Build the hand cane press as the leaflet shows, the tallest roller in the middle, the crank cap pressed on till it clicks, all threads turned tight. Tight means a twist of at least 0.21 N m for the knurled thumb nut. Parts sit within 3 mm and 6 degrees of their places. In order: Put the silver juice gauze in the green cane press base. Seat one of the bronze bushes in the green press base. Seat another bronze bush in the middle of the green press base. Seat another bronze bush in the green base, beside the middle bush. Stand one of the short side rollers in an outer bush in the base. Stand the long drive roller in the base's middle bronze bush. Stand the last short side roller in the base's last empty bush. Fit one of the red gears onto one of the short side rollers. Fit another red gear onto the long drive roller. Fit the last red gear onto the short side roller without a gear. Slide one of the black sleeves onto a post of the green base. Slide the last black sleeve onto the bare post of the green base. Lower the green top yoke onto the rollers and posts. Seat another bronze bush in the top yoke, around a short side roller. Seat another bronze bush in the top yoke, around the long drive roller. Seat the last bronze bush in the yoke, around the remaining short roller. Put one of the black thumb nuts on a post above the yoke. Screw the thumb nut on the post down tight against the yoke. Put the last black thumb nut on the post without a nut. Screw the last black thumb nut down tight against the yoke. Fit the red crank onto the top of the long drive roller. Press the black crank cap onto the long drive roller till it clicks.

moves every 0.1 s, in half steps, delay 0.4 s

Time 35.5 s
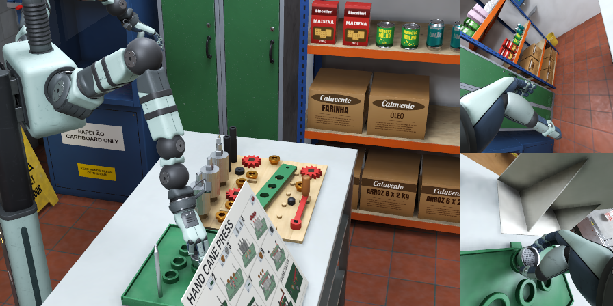C528 R471737571502600501540500408037t513513605i519563606m505562605r492537547e441628622 L419690815499600500413500450080t513510603i518411604m503411605r489410602e333628812

R498514501
R497516499
R497516499
hold
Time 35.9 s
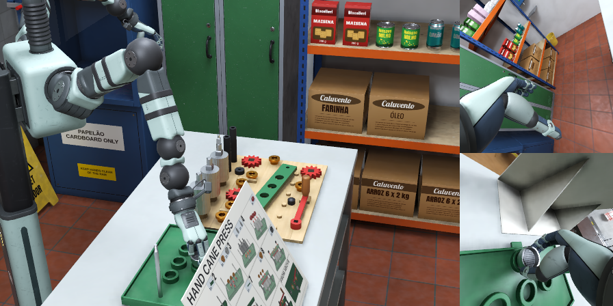C528 R471738571502600501540500408037t512513605i519563606m505562605r492537547e441628622 L419690815499600500413500450080t513510603i518411604m503411605r489410602e333628812

R498502501
hold
Rt502518496
Rt502514498i500493499m500494498
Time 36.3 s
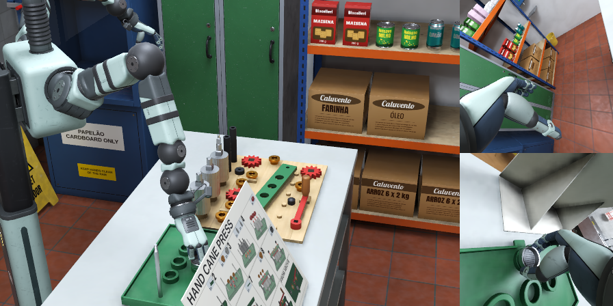C528 R471741571502600501540500408037t512513604i519563606m505562605r492537547e442631620 L419690815499600500413500450080t513510603i518411604m503411605r489410602e333628812

Rt501505500i500498500m500498500
Rt500499500i500501500m500501500
hold
Rt500499500i499501500m500501500
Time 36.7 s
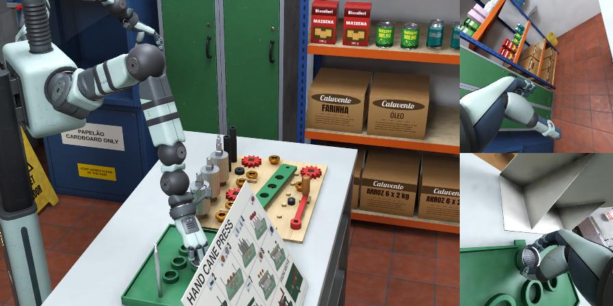C528 R471742571502600500540500408037t512513604i519563606m505562605r492537547e442631620 L419690815499600500413500450080t513510603i518411604m503411605r489410602e333628812

Ri500501500m500501500
Rt500497500i500503500m500503500
Rt500494500i500507500m500509500r500499502
Ri500507500r500498505
Rt500497500r500498505
R497490499m500502500r500498505
R498454501t500501500r500499504
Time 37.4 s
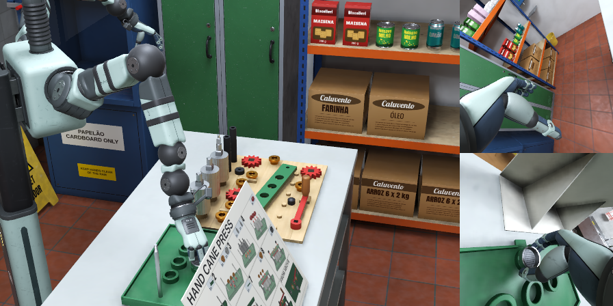C528 R471742571502600501540500408043t512510605i519566606m505565605r492537547e442631620 L419690815499600500413499450080t513510603i518411604m503411605r489410602e333628812

R498418505t500502500i501500500m500498500r500500503
R506408527500496500500i501501500m500499500r500500502
R517420552500490500500t501506500i500499500m500497500
R529450578500486500500t500501500i500501500m500499500
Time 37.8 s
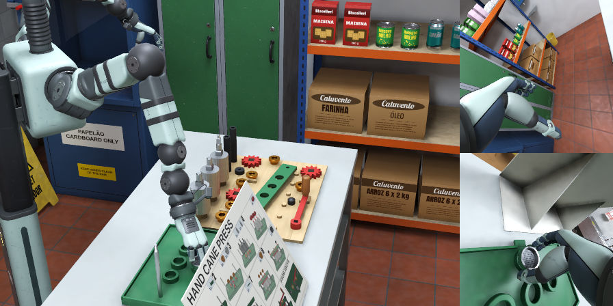C528 R471740571502600501540500408054t512506605i519572606m505572605r492534553e442631620 L419690815499600500413499450080t513510603i518411604m503411605r489410602e333628812

R536480594498482501500t500501500
R540500601499482503500i500498500
R541508603501482502500
R538510602500480500500
